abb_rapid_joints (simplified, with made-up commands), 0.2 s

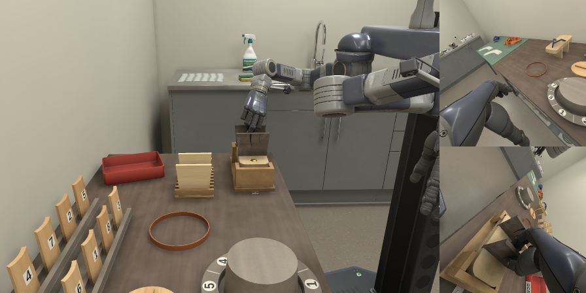R joints 85 73 -80 113 96 -67 -58, 426 -263 128, 33 -9 -94, 26 96 0, 9, tips 15 35 125, 24 59 126, 6 60 125, -10 40 66, -21 39 60. L joints -15 91 64 116 -67 -94 -34, 404 435 250, 22 -14 -97, -57 -82 -1, 96, tips 15 12 123, 21 -106 124, 4 -106 125, -13 -107 122, -28 -104 102. Torso joints 528. Base. Camera 866 823 525, -27 -89 -36, -96 29 0
T_ROB_R: MoveAbsJ [84.8,73.5,-80.4,113.1,95.6,-67.3,-57.5], v10, fine, tool0;
T_ROB_R: g_MoveTo 9.4;
T_ROB_R: Set_thumb [15.2,34.8,124.6];
T_ROB_R: Set_index [23.8,58.6,125.8];
T_ROB_R: Set_middle [6.0,60.0,125.1];
T_ROB_R: Set_ring [-10.2,40.1,66.2];
T_ROB_R: Set_little [-21.2,39.3,60.0];
T_ROB_L: MoveAbsJ [-15.3,90.9,63.6,116.2,-66.6,-94.0,-34.4], v10, fine, tool0;
T_ROB_L: g_MoveTo 96.0;
T_ROB_L: Set_thumb [15.0,12.0,123.1];
T_ROB_L: Set_index [21.1,-105.6,124.2];
T_ROB_L: Set_middle [4.0,-106.2,125.3];
T_ROB_L: Set_ring [-12.6,-106.9,121.5];
T_ROB_L: Set_little [-28.1,-104.4,102.2];
Set_torso [527.7];
Set_base [0.0,0.0,0.0];

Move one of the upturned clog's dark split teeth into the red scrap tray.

T_ROB_R: g_MoveTo 0.0;
T_ROB_R: Set_thumb [15.2,37.3,124.1];
T_ROB_R: Set_index [23.8,55.1,125.3];
T_ROB_R: Set_middle [6.0,54.9,125.1];
T_ROB_R: Set_ring [-10.3,40.1,66.0];
T_ROB_R: Set_little [-20.5,39.3,60.0];
